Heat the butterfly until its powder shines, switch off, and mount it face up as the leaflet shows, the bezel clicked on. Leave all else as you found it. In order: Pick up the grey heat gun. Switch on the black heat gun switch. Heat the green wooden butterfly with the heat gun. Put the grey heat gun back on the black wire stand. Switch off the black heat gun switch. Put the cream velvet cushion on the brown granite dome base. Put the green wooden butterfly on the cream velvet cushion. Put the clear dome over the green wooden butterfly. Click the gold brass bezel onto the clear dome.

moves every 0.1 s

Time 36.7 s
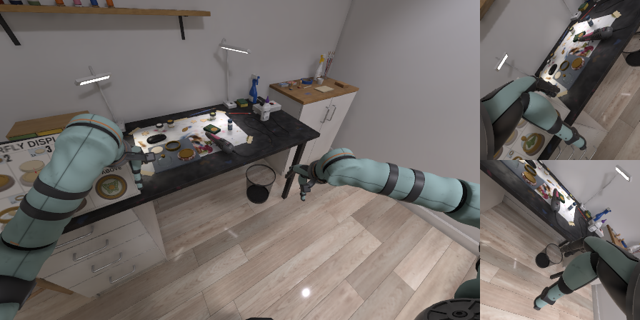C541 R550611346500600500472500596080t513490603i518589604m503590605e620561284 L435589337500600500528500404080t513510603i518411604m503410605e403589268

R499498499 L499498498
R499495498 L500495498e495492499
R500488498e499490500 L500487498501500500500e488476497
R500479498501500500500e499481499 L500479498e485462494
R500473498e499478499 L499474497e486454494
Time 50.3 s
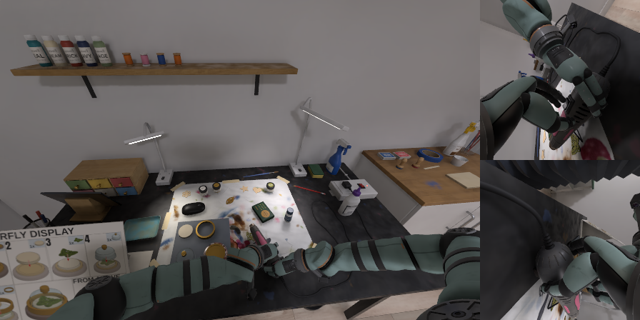C537 R532670320473579555410499456050t514508604i519570605m503573605e612583288 L524656323500591541408516464029t513482605i518440606m504440605e434603274

L499504499
L499504499
R499498499 L499498499
Li501500500
hold
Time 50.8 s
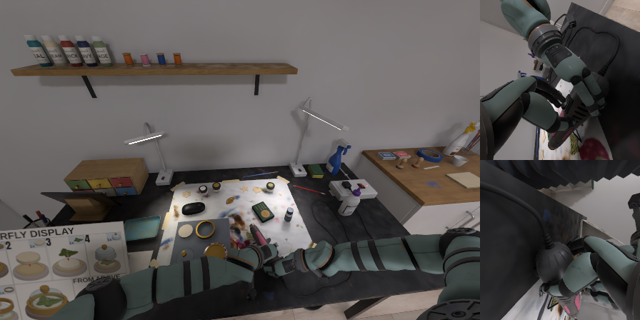C537 R532670320472579555410499456050t514508604i519570605m504573605e612583288 L524657323500591541408516464030t513482605i518439606m504440605e434603274

hold
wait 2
L492487495
L484474492
L477465491
R499496499 L471461491498500500500
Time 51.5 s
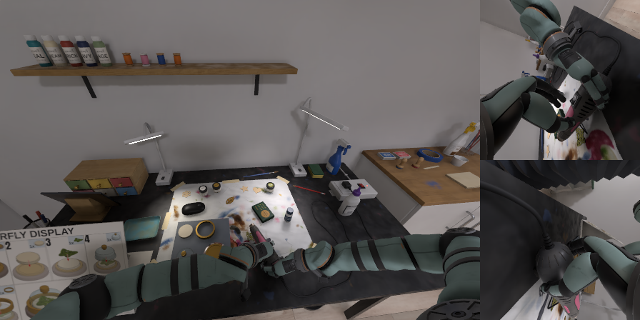C537 R532670320472579555410499456050t514508604i519570605m504573605e612583288 L518647320500591541408516464030t513482605i518439605m504440605e426601275

R500484499 L463465494495500498500
R500470498 L456471498493500497500
R500458499 L453477501491500496500
R499451499498500500500 L454482503490499495500e458466498
R500458501492499499500 L463486503492499496500
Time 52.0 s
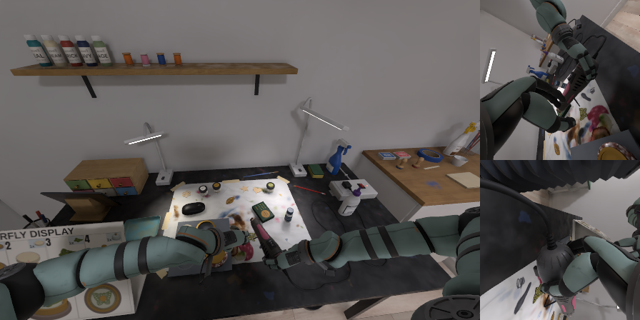C537 R532653320473580554410499456050t514508604i520570605m504573605e615568292 L496634320506596529409517461030t513482605i518439605m504440605e403587275

R501468504486499499500 L473490502494500498500
R502477506483499499500 L485494501
R502482506482499499500 L495497500499500499500
R502484506482499499500
R502484506482499498500
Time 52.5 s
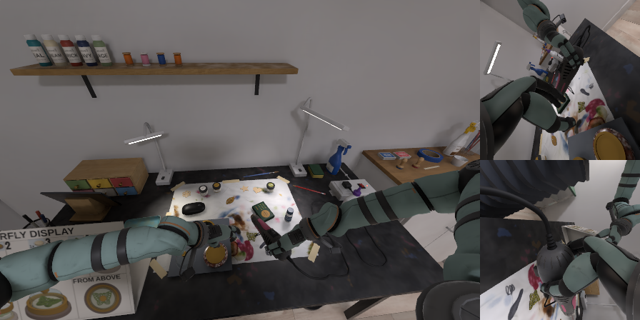C537 R533642322473592527411487457050t514508604i520570605m504573605e609549302 L489631320508597523410517461030t513482605i518439605m504440605e397581274

R502484505482500498500
R502485505482500498500
R502485506483499498500
R501485506483499498500
R501485506482499499500
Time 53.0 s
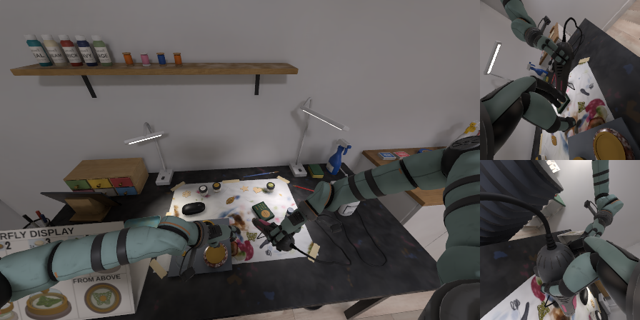C537 R535634324476597495411476462050t514508604i520570605m504573605e602543308 L489631320508597523410517460030t513482605i518439605m504440605e397581274

R501486505482499499500
R502486505483499498500
R502486505483499498500
R501487505483499499500i497468491m501480495
R501490505483500499500
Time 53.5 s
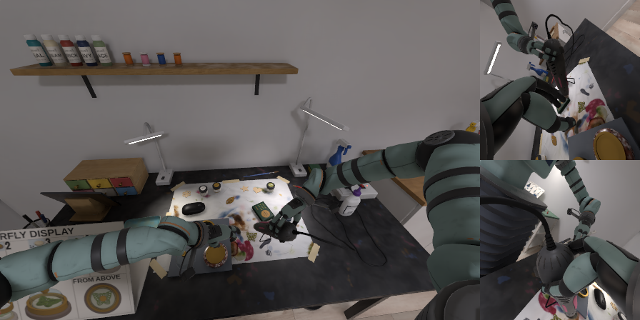C537 R536628327478590462411466471050t513508604i519570605m504573605e595543313 L489631320508597523410517460030t513482605i518439605m504440605e397581274

R501501505486500499500
R502512504490499499500
R502518503494500499500
R501518501
R500511499
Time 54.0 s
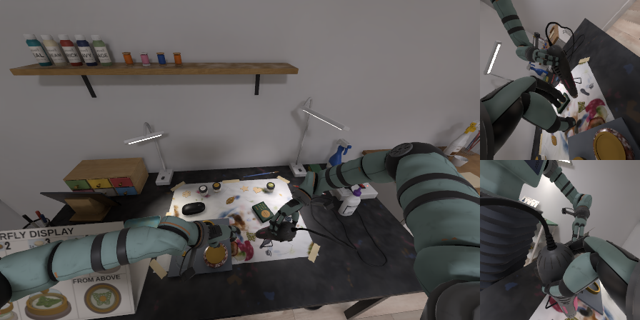C537 R537634328479582447410462477050t513508604i516570605m504572605e588553318 L489631320508597523410517460030t513482605i518439605m504440605e398581274

hold
hold
hold
hold
hold
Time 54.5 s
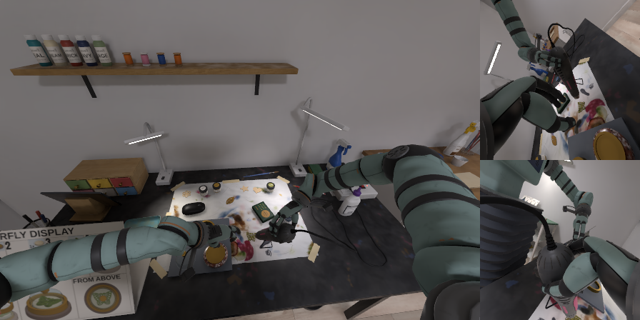C537 R537635329479582447410462477050t513508604i516570605m504572605e588554318 L489631320508597523410517460030t513482605i518439605m504440605e397581274

hold
L500499498
hold
hold
L499498498
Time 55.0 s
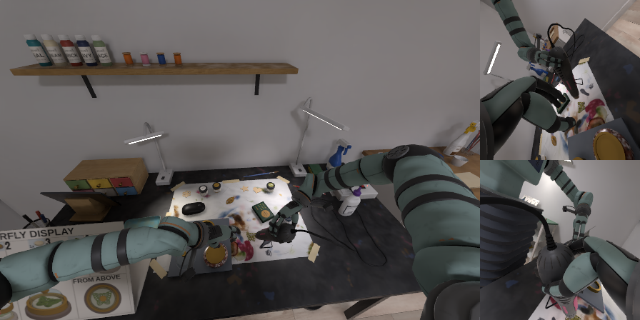C537 R537635329479582447410462477050t513508604i516570605m504572605e588554318 L490631320508597523410517460030t513482605i518439605m504440605e398581274

hold
hold
R499497500
hold
R500496500500499499500
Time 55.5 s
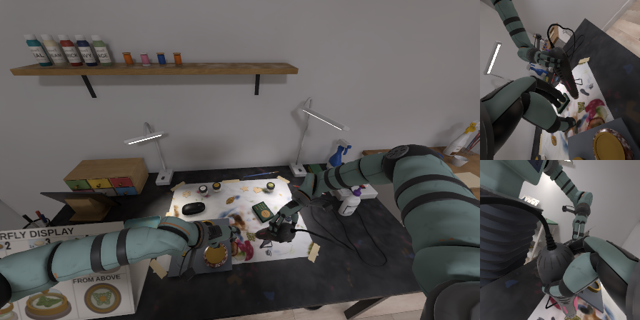C537 R537635329479582447410462477050t513508604i516570605m504572605e588554318 L489631320508597523410517460030t513482605i518439605m504440605e397581274

R500496500
R499497500
hold
hold
hold
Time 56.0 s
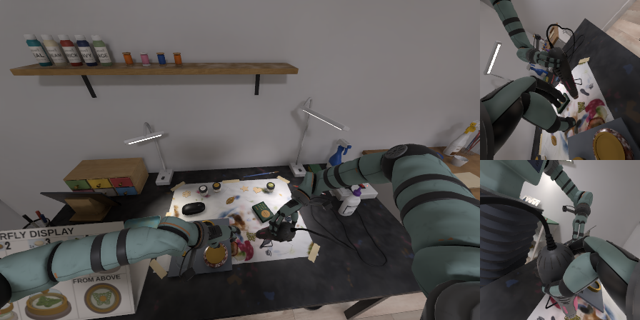C537 R537635329480582447410463476050t513508604i516570605m504572605e587554318 L489631320508597523410517460030t513482605i518439605m504440605e397581274

hold
hold
hold
hold
hold
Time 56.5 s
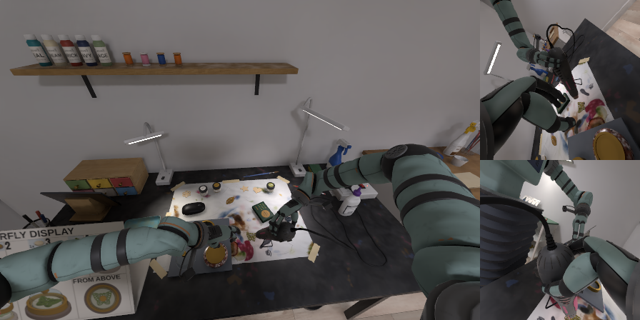C537 R537635329480582447410463476050t513508604i516570605m504572605e587554318 L489631320508597523410517460030t513482605i518439605m504440605e397581274

hold
hold
hold
hold
hold
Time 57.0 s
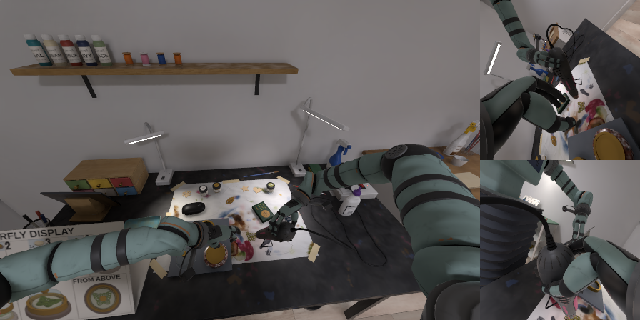C537 R537635329480582447410463476050t513508604i516570605m504572605e587554318 L489631320508597523410517460030t513482605i518439605m504440605e397581274

hold
hold
hold
hold
hold
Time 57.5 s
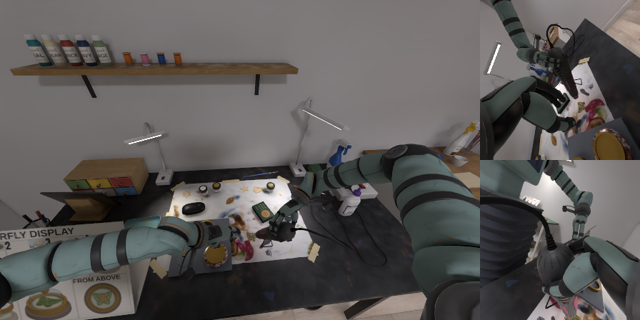C537 R537635329480582447410463476050t513508604i516570605m504572605e587554318 L489631320508597523410517460030t513482605i518439605m504440605e397581274

hold
hold
hold
hold
hold
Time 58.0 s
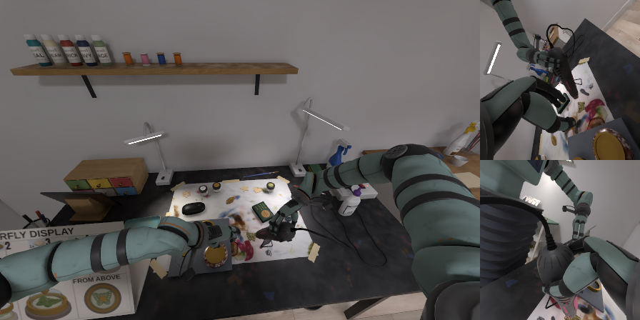C537 R537635329480582447410463476050t513508604i516570605m504572605e587554318 L489631320508597523410517460030t513482605i518439605m504440605e397581274

hold
hold
hold
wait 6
Rt502545485i501469492m500481496
hold
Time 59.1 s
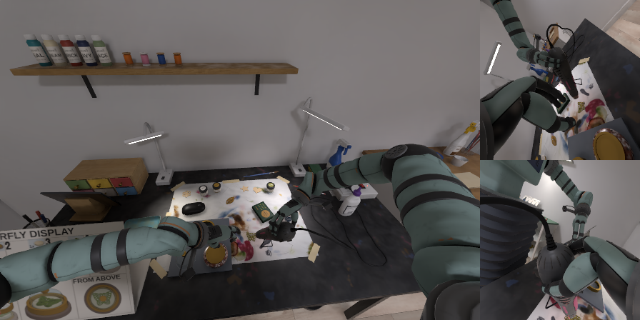C537 R537635329480582447410463476050t513508604i517570605m504572605e587554318 L489631320508597523410517460030t513482605i518439605m504440605e397581274

hold
hold
hold
hold
Rt506545485m499479495
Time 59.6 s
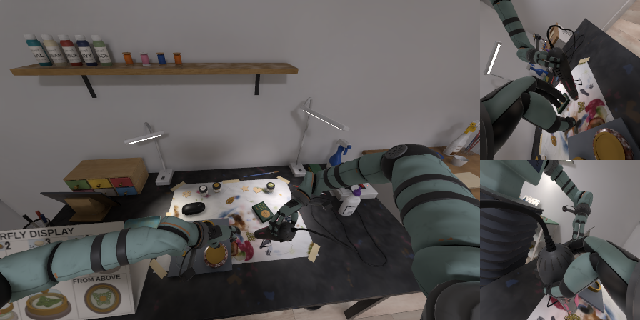C537 R537635329480582447410463476050t510508604i519570605m504573606e587554318 L489631320508597523410517460030t513482605i518439605m504440605e397581274

hold
hold
hold
Rt507545485
hold
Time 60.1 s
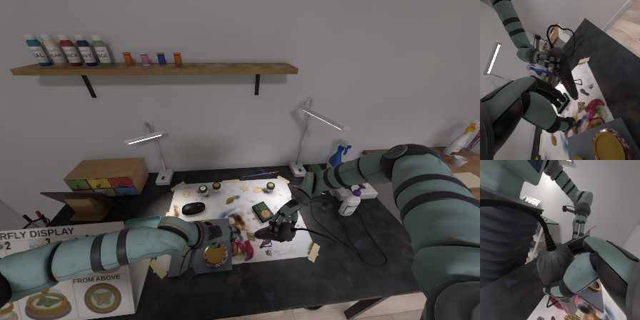C537 R537635329480582447410463476050t512508604i519570605m504573606e587554318 L489631320508597523410517460030t513482605i518439605m504440605e397581274

hold
hold
hold
hold
hold
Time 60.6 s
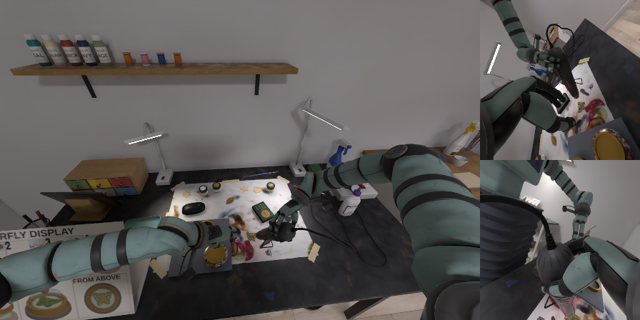C537 R537635329480582447410463476050t514508604i519570605m503572606e587554318 L489631320508597523410517460030t513482605i518439605m504440605e397581274

hold
hold
hold
hold
hold
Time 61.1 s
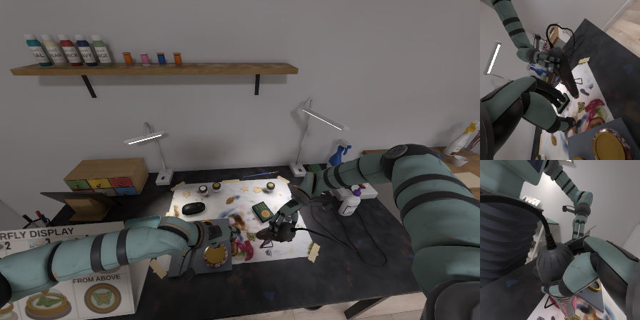C537 R537635329480582447410463476050t514508604i519570605m503572606e587554318 L489631320508597523410517460030t513482605i518439605m504440605e397581274

hold
hold
hold
hold
hold
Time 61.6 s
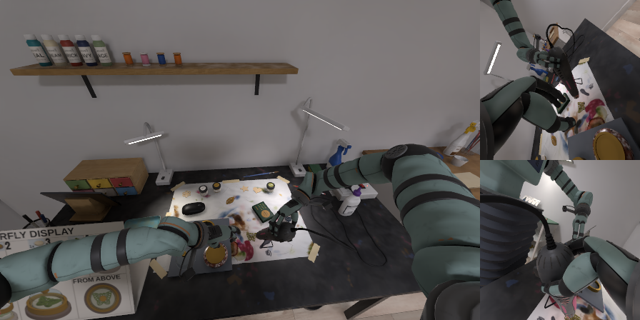C537 R537635329480582447410463476050t514508604i519570605m503572606e587554318 L489631320508597523410517460030t513482605i518439605m504440605e397581274

hold
hold
hold
hold
hold
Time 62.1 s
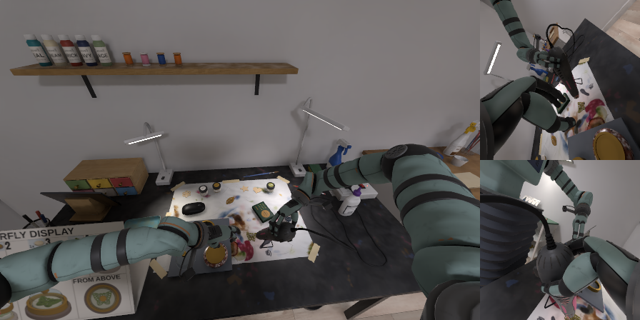C537 R537635329480582447410463476050t514508604i519570605m503572606e587554318 L489631320508597523410517460030t513482605i518439605m504440605e397581274

Rt503545484m501480495
hold
hold
hold
hold
